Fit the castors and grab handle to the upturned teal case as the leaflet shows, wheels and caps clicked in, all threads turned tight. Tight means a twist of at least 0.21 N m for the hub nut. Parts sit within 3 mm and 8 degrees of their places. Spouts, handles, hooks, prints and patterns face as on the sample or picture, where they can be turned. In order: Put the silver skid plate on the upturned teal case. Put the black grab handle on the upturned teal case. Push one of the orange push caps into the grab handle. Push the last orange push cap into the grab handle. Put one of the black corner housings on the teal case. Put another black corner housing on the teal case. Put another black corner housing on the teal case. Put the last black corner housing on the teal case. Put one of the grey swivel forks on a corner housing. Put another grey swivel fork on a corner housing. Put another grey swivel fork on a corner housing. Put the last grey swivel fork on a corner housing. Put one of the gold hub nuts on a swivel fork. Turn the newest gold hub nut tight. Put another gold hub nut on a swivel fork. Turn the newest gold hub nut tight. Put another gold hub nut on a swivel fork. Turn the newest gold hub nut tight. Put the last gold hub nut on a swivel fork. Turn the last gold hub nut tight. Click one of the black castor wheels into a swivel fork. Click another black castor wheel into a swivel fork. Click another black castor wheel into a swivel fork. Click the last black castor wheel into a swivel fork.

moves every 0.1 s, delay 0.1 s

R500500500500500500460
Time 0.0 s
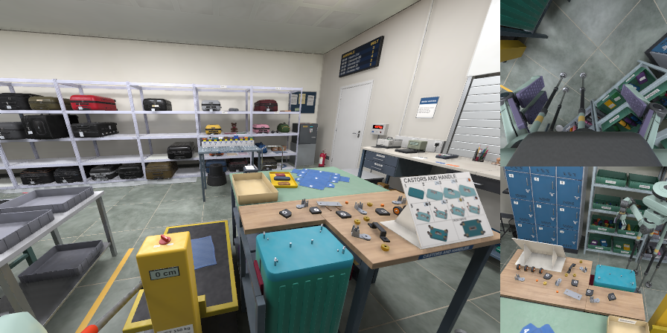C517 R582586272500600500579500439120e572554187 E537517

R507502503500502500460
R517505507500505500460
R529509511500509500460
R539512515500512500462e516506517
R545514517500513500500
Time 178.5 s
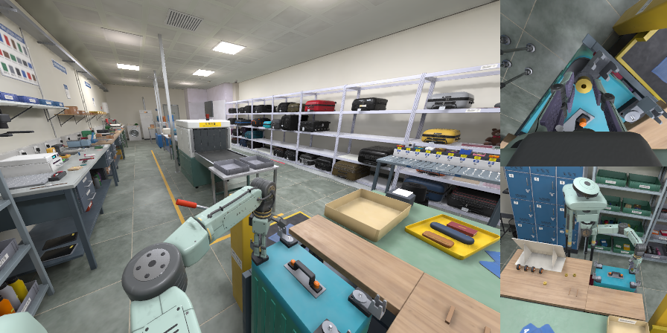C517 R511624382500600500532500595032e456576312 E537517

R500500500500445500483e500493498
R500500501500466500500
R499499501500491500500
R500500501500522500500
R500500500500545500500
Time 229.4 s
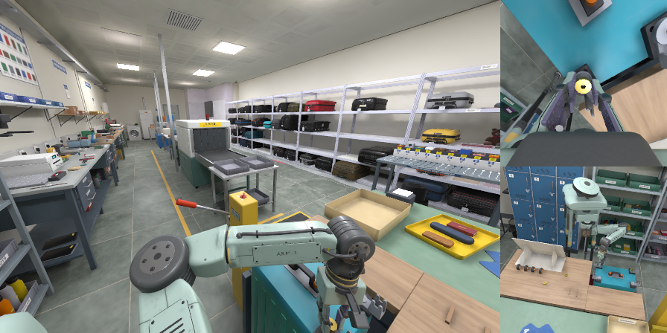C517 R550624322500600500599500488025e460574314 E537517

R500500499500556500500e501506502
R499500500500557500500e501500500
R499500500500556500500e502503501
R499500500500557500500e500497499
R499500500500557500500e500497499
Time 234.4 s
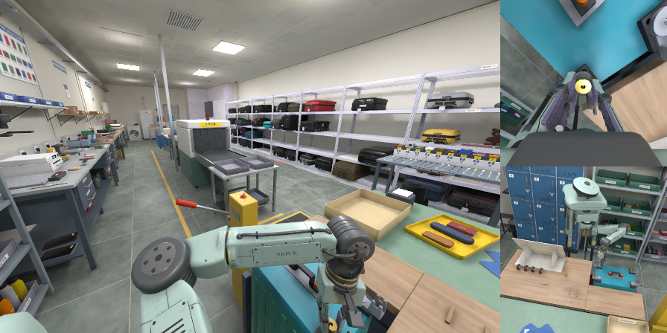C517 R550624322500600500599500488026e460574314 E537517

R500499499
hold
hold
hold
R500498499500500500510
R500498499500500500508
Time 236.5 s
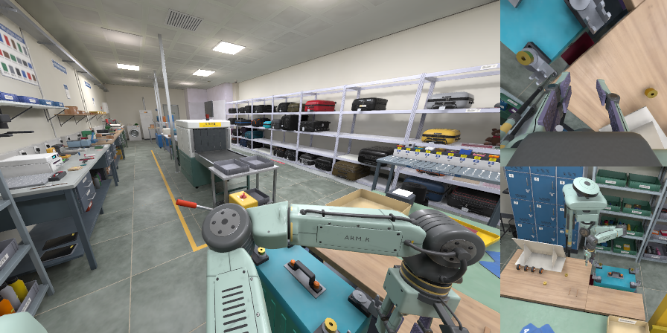C517 R578612309499600500599501485044e492560323 E537517

R552500477500494499500e559507506
R552501476500494499500
R551501476501494499500
R550500474501494499500
R547501475500494499500e550496487
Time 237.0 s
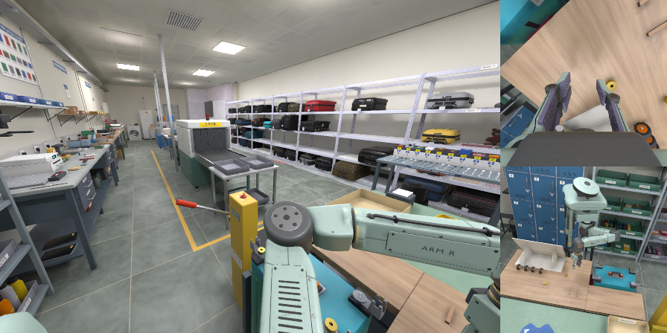C517 R607612295500600500600500497044e522560324 E537517

R534507481500496499500e535499490
R520512488500498499500e521502494
R509511494500499499500
R504506498
hold
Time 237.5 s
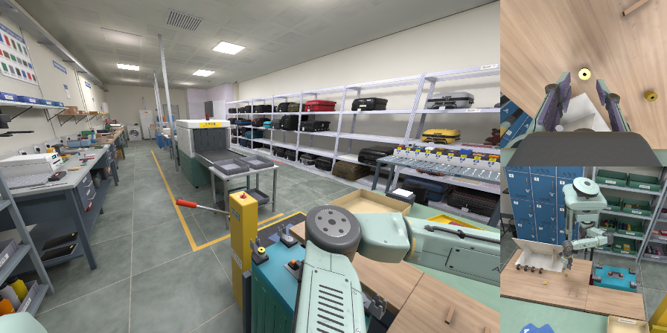C517 R623616286500600500600500504044e539560320 E537517

R500500500500500500500
hold
hold
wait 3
R500509501
R500519501
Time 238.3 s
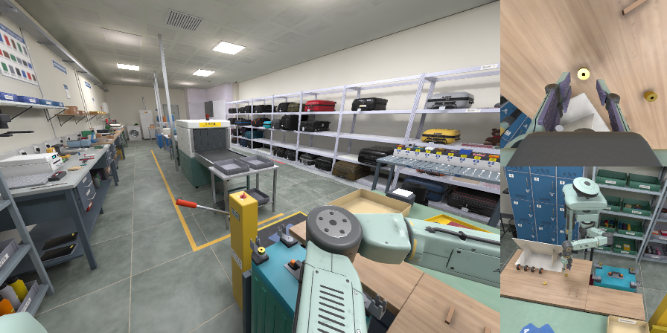C517 R623616286500600500600500504044e539560320 E537517

R500525500
R500525500
R499520500
R499516500500500500471
R500509500
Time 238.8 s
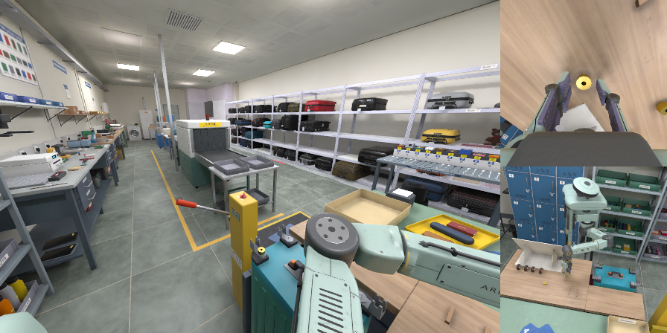C517 R623627286500600500600500504044e540566322 E537517

R501505500
hold
hold
hold
hold
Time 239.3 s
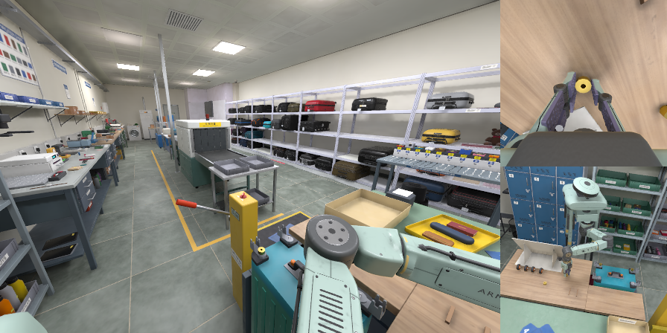C517 R623630286500600500600500504026e540567322 E537517

hold
R498487502500499500500e496490498
R495474506500498500500e491485498
R488465517500495500500e481482500
R480467528500492500500e472485503
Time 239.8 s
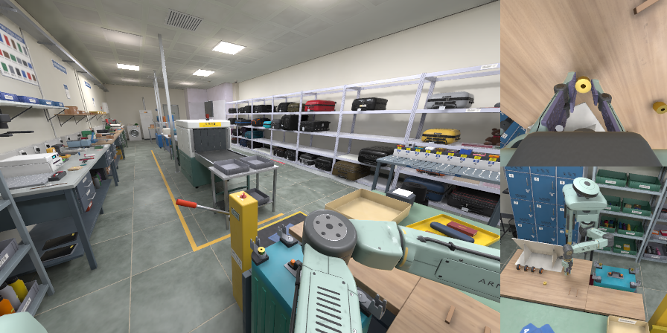C517 R622623288500600500600500506025e538564322 E537517

R473472538500489500500e464488505
R471482541500488500500e462493506
R469489545500487501500e461496505
R468493546500487501500e462498504
R468497545500487500500e463499502
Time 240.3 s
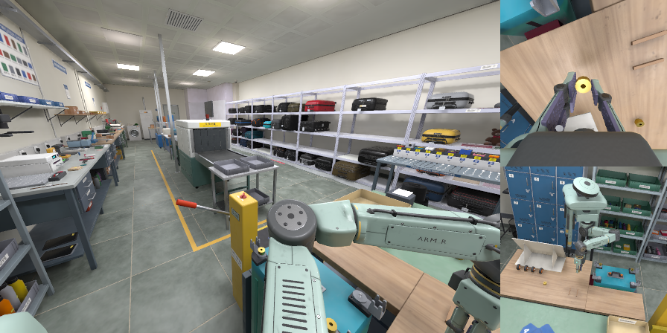C517 R609613306500600500597500524025e521559324 E537517

R468499545500487500500
R468500545500487501500
R468500546500486501500
R467500547501486500500e471501498
R468500546501487500500e474500497
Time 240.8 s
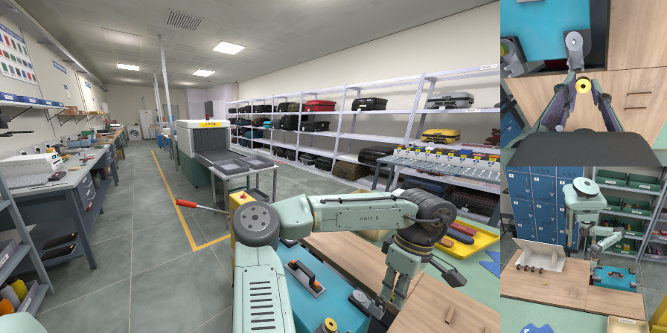C517 R593612329500600499589500546025e503560325 E537517

R468500546500487500500e477502497
R468500546500487500500e481503497
R468500544500487500500e483502497
R467500545501487501500
R468500545501487501500
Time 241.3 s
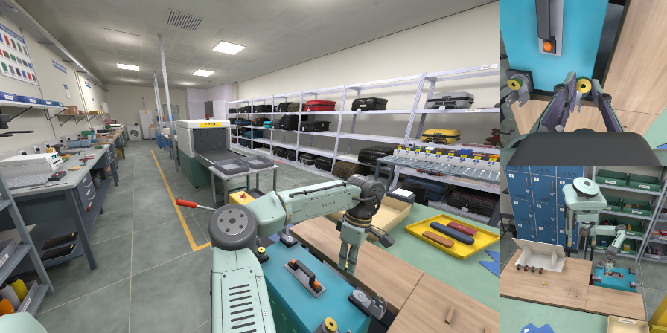C517 R574612356500600499574500567025e491561324 E537517

R469500546501487500500
R468500546500486500500e495502499
R467500546500486500500e499501500
R468500546501487501500e502502501
R469501545501487501500e505505502
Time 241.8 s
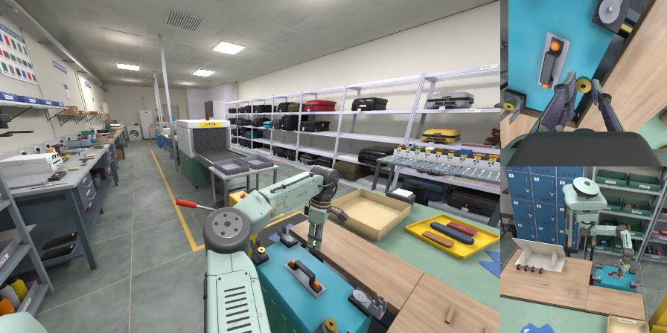C517 R558612379501600499556501583025e488563324 E537517

R469502545501487500500e510506505
R470504543501488500500e512507505
R477505534501490500500
R484506524501493501500
R492505513
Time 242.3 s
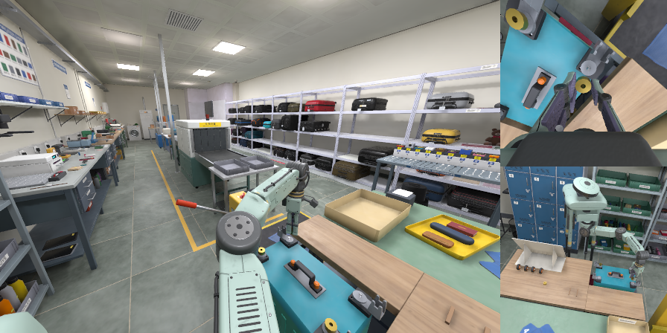C517 R544614400501600499537501593025e493567326 E537517

R497502505501499500500
R500500501
hold
hold
hold
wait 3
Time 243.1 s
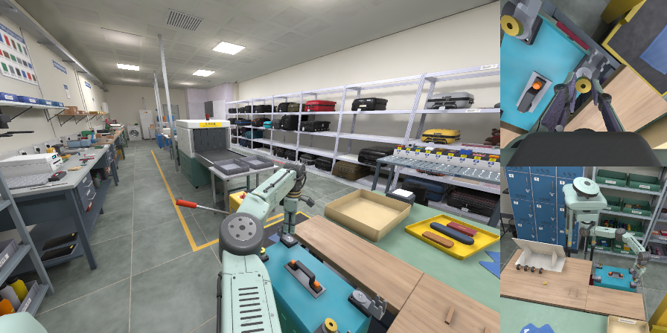C517 R542615402500600500536500593025e495568327 E537517

R500509501
R500518501
R500519501
R500513501
R500508500
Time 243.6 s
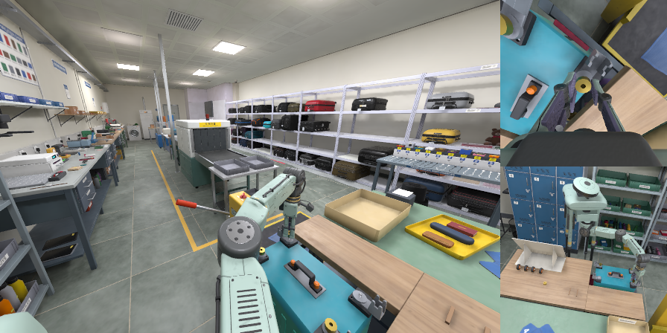C517 R542621403500600500536500593025e494571327 E537517

R500507500
hold
hold
R500501500500516500500e501499500
R500501500500532500500
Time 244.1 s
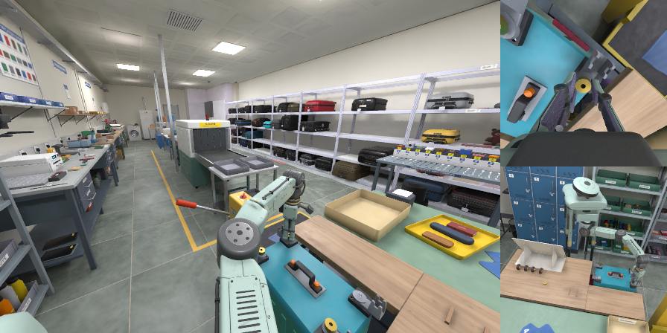C517 R542623403500600500537500593025e493573328 E537517

R500501500500539500500
R500501500500540500500e500501501
R500501500500541500500
R500502500500537500510
R499502500500524500507
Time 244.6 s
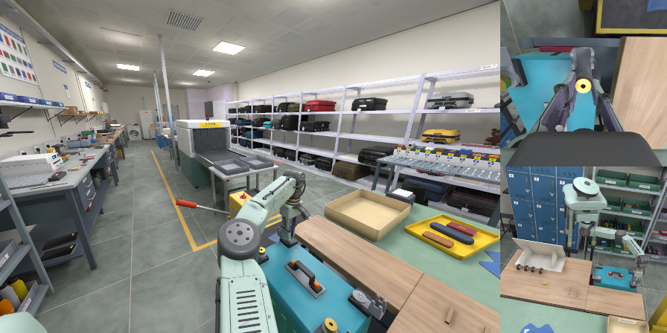C517 R542623403500600500588500547025e493573328 E537517

R499502499500505500500
R499500499500478500500e499495499
R500499499500456500500
R500499500500443500500
R501500500500442500500e500497499
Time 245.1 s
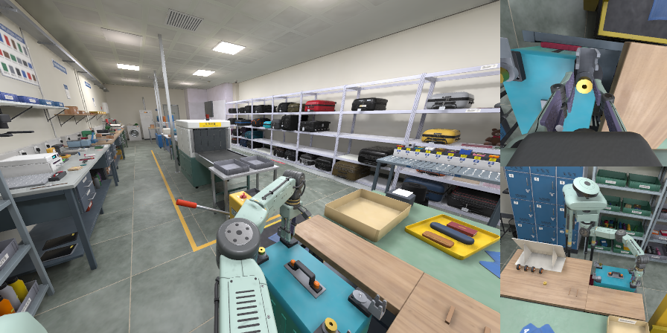C517 R542623402500600500572500570032e493572328 E537517

R501500500500442500500
R501499500500441500500
R500500500500442500500e501497500
R500500500500446500483
R500500501500465500500
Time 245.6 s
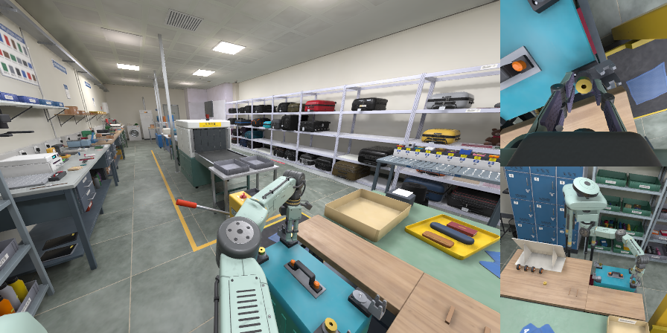C517 R542623402500600500478500597032e493571327 E537517

R500500501500490500500
R500500501500522500500e501499500
R500500501500545500500
R500500500500557500500
R500500500500558500500e500503500
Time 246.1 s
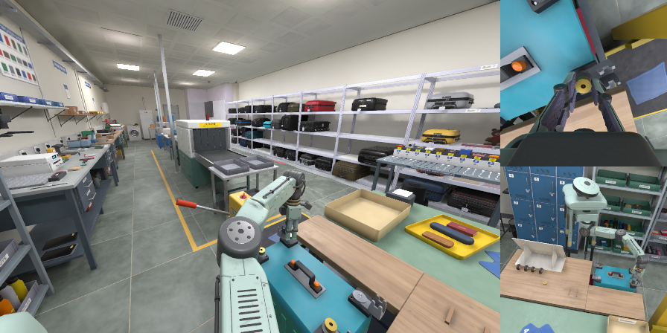C517 R542623403500600500488500599026e493571327 E537517

R500500500500559500500
R500500500500559500500
R500500500500558500500e500502501
R500500500500555500510
R499500500500534500507
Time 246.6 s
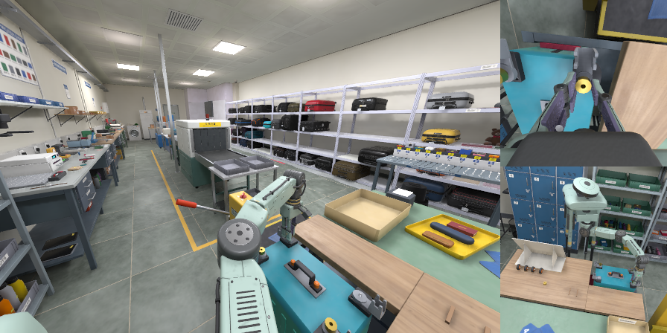C517 R543623402500600500585500553025e493573328 E537517

R499500500500509500500
R499500499500479500500e498497499
R500500499500455500500
R500500500500443500500e500496499
R501501500500441500500
